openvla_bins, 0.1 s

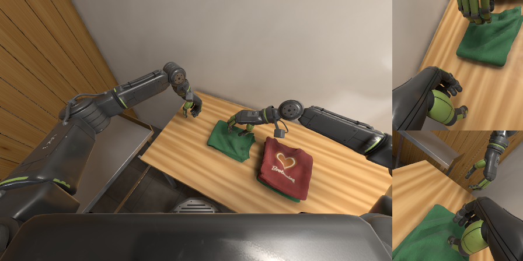R 179 7 593, -19 56 81, -90 -42 8, 29, tips 15 25 124, 21 68 125, 4 69 126, -12 69 122, -27 71 109. L -29 -76 636, -25 66 70, -86 18 -48, 29, tips 15 -25 124, 21 -69 125, 4 -69 126, -13 -69 121, -27 -70 109. Base. Head 0 55. Camera 598, 0 -57 -82

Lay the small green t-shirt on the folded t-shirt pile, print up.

127 124 131 126 127 124 76 128 128 128 128 128 128 128 128 128 128 128 128 128 128 128 127 130 127 128 123 114 78 128 128 128 128 128 128 128 128 128 128 128 128 128 128 128 128 128 128 128 128
